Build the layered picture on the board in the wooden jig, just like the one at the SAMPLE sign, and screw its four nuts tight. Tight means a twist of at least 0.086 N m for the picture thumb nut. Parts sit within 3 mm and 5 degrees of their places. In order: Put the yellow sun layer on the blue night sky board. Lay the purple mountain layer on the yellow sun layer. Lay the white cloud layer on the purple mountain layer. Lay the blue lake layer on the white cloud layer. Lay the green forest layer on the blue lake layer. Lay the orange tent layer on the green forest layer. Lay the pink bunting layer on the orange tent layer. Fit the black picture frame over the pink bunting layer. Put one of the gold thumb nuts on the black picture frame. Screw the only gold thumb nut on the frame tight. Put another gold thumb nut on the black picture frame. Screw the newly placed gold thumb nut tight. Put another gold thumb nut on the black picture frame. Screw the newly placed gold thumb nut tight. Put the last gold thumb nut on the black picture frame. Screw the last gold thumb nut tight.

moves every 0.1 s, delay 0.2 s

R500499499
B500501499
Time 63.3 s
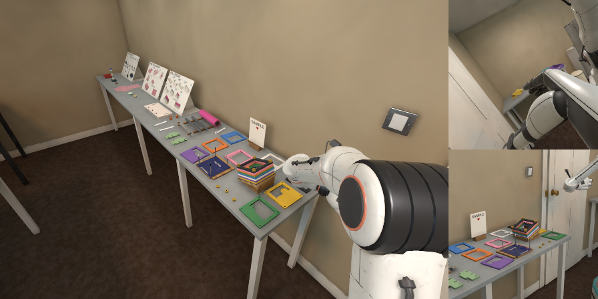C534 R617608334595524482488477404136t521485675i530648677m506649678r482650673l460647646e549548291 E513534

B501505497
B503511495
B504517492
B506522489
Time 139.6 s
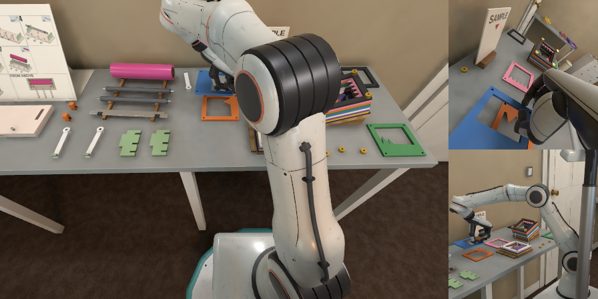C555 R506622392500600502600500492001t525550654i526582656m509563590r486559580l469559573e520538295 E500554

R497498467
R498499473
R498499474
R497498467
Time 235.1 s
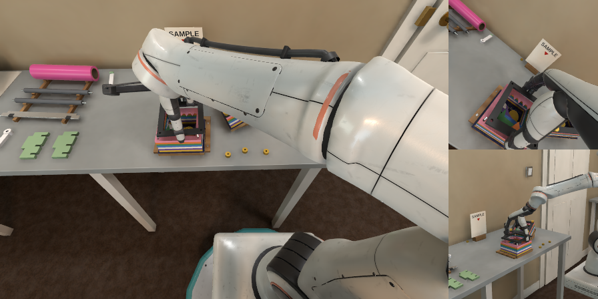C555 R469613359499600502492498600126t521494677i534641678m509641678r486557583l470558575e547529252 E500554

R499497499500502500500
R497498499500502501500r500502498l500501499
R496499498500503501500
R497500498500503501500
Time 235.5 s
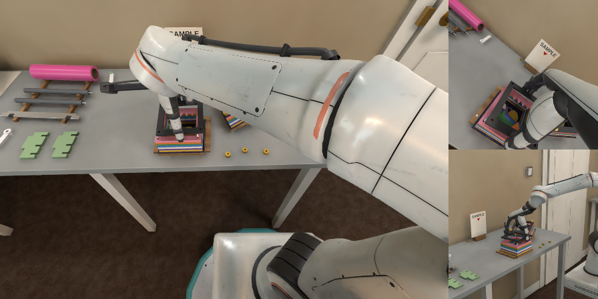C555 R469612359499600502494498600126t521494677i534641678m509641678r486558581l469559573e547529252 E500554

R498500499500502500500r500502499
hold
hold
R501499499
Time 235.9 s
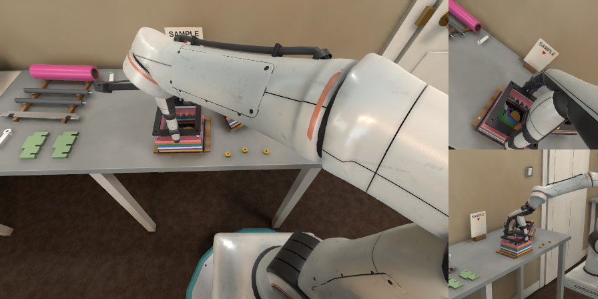C555 R467612358499600502498498600126t521494677i534641678m509641678r486561579l469560572e547529253 E500554

hold
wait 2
R501501500
R501502501
R501503500
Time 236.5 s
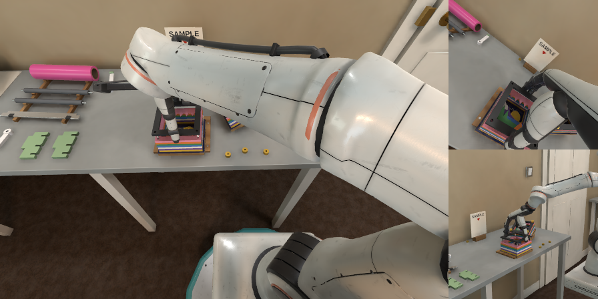C555 R467612358499600502498498600126t521494677i534641678m509641678r486561579l469560572e547529253 E500554

R501503500
R501503500
R501503500
R501504500
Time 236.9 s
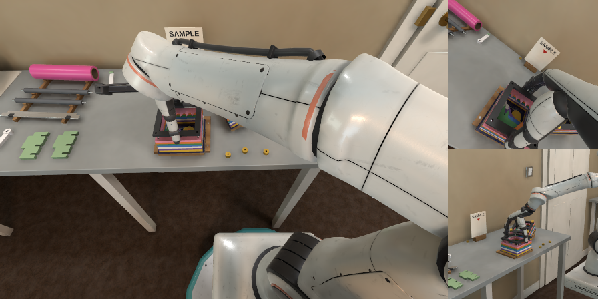C555 R467614358499600502498498600126t521494677i533641678m509641678r486561579l469560572e546529253 E500554

R501504500
hold
hold
hold
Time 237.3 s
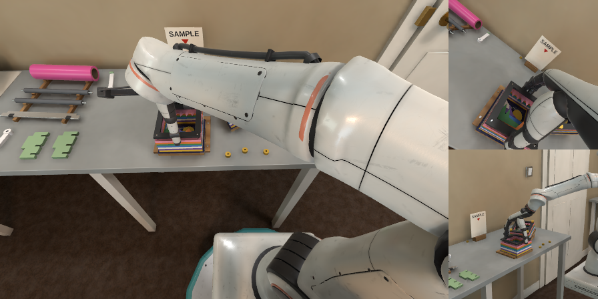C555 R467616358499600502498498600126t521494677i533641678m509641678r486561579l469560572e546529253 E500554

R501501499
R501503499
R501504500
R500503500t500512502i499493502m500494501
Rt500504501i500498501m500498500
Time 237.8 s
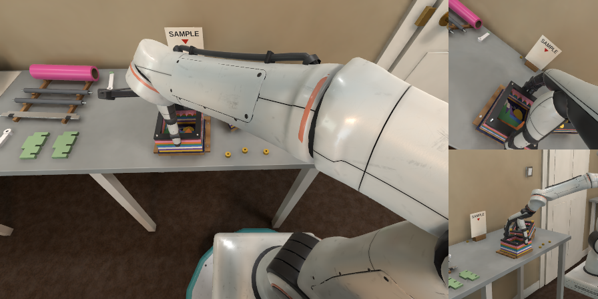C555 R468617358499600502498498600126t521494677i533641678m509641678r486561579l469560572e546529254 E500554

Rt500499500i500501500m500501500
Rt500499500m500501500
Rt500499500i500502500m500502500
Rt500499500i500502500m500503500
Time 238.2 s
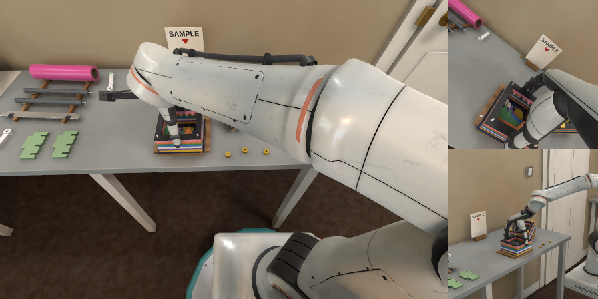C555 R467617358499600502498498600130t521492677i533643678m509643678r486561579l469560572e546529254 E500554

Rt500495499i500504499m500506500r500499502l500499502
Rt500494499i500504499l500500504
Rr500497508l500498505
Rt500498499r500498505l501497508
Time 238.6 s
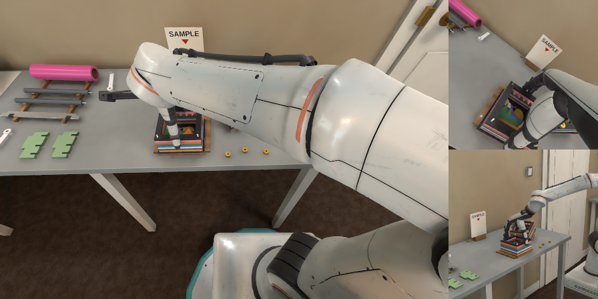C555 R467617358499600502498498600136t521487676i533648677m509648678r486560581l468559574e546529254 E500554

Rt500498500r500496506
Rt500499500r500497505l501500502
Rl501500502
Rr500500503l501500502
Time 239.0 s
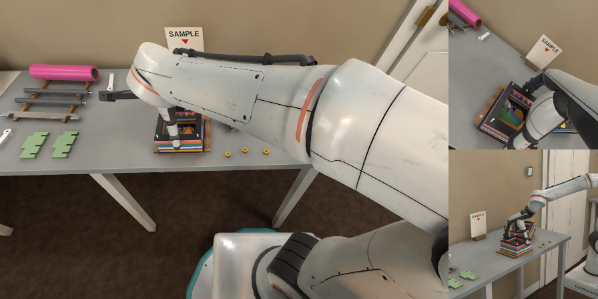C555 R467617358499600502498498600136t521484675i533649677m509649678r486556589l469556582e546529254 E500554

Rr500501502
Rt500499500l500499502
Rr500501502
Rr500501501
hold
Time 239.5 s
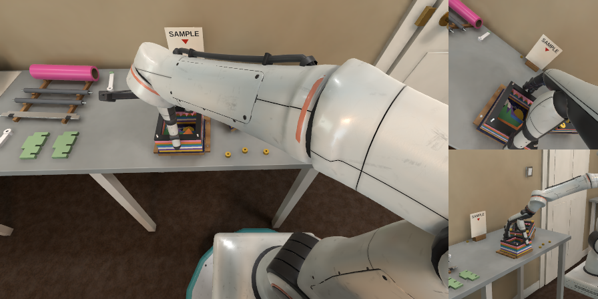C555 R467617358499600502498498600136t521485675i533649677m509649678r486556593l470555584e546529254 E500554

R501498500
R501493500
R501486500
R501481500
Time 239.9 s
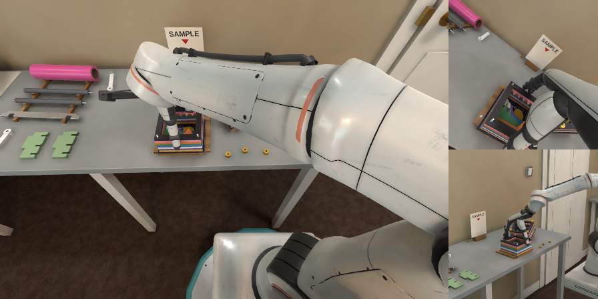C555 R467615358499600502498498600136t521484675i533649677m509649678r486557593l469555585e546529253 E500554

R502478499
R501479500
R501484500
R501492500
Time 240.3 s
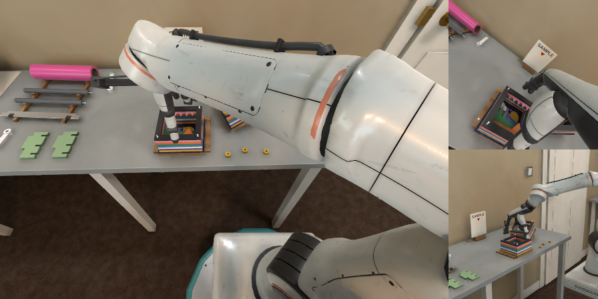C555 R467607358498600502498498600136t521484675i533649677m509649678r486557593l469555585e547529252 E500554

hold
hold
Rt501500500
Rt524514504i501510496m500505500r500500502
Rt568555495i502529485m499524496r499500522l500499506
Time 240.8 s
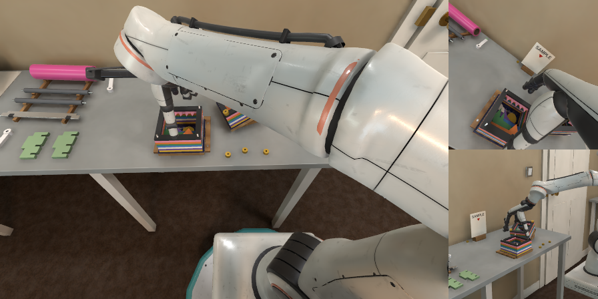C555 R468605358499600502498498600136t521484675i533649677m509649678r486557593l469555585e547529252 E500554

Rt582596470i503539476m499543486r494537568l495512542
Rt549620442i504544465m498554473r489610565l482561562
Rt494605439i502528475m498535478r491637520l472604535
Rt472563462m498517486r496598479l480601489
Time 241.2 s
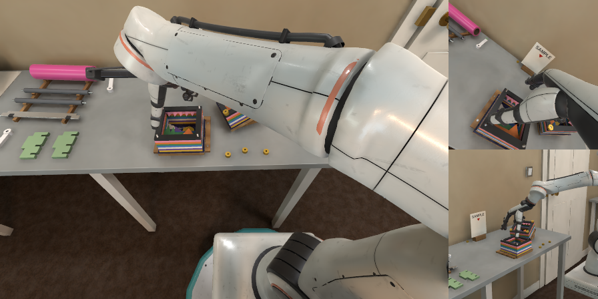C555 R468605358499600502498498600090t612581646i537689654m508696663r480601667l463571633e547529252 E500554

Rt478524486i500503496m499509491l492542485
Rt490504501i502500501m500495506r500511490l497511491
Rt492491513i503488511m500428532r501471518l500488508
Rt484481520i504477519m501359503r506391518l511439517
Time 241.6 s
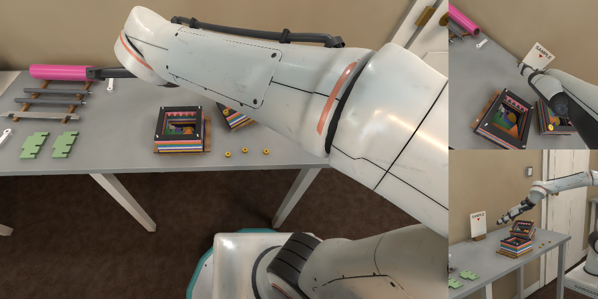C555 R468605358499600502498498600042t584643609i538699644m506714649r476699645l442663632e547529252 E500554

Rt473474520i503472520m501366439r510359463l524394484
R501499500t470479512i502479513m501427418r508402415l524410441
Rt482487506i500484508m501485446l519461437
Rt493496499i499487506l506496468
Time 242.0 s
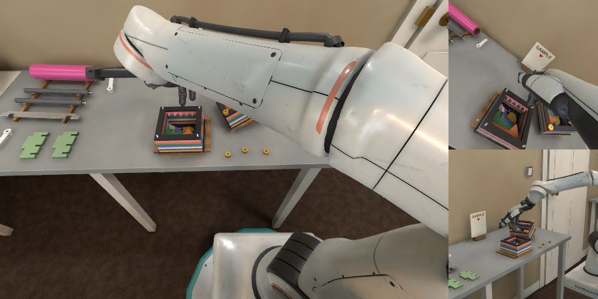C555 R468605358499600501498499600000t560620632i542672665m507561625r485562635l457568632e547529252 E500554

Rt499497501m500501492r500501494l500500492
R500500501500501500500r500501498l500500496
R496500508501502499500t500498501
R491501517503502498500l501501497
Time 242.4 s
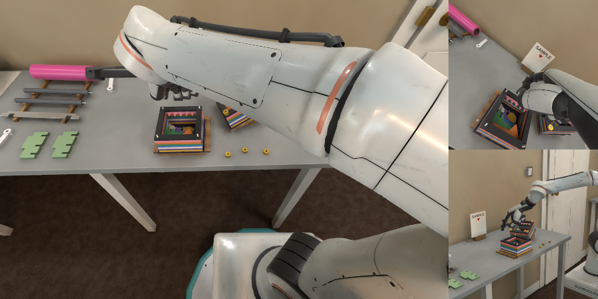C555 R468605358499600502498498600000t547612634i541657672m508557591r486553584l469552582e547529252 E500554

R485502528504504495500t499500499
R480502537505505493500l500501498
R476504542506505492500
R476504544506505492500
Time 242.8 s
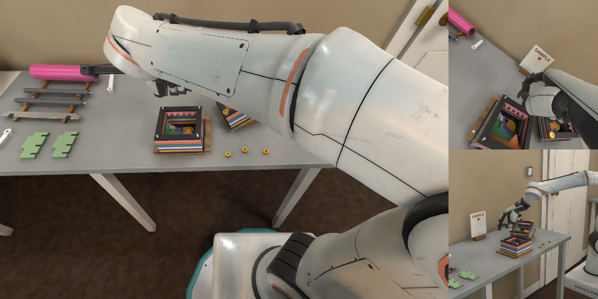C555 R461606370506600507504493600000t546611634i541656672m508557590r486554584l469553578e536529263 E500554

R476504544506506492500
R476503545507505492500
R476503544507504492500
R478503542506504492500
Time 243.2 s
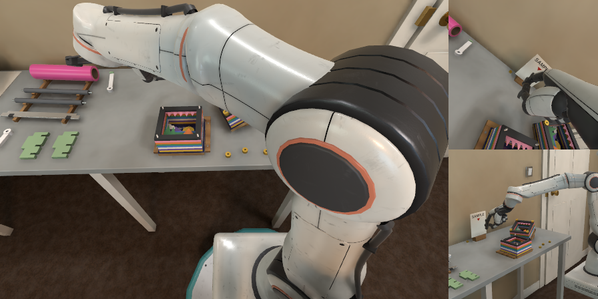C555 R451608391520597513511485598000t546611634i541656672m508557590r486554584l469553577e516534280 E500554

R482503534505504494500
R486502525504503495500
R490500519503501496500
R491500517503501497500
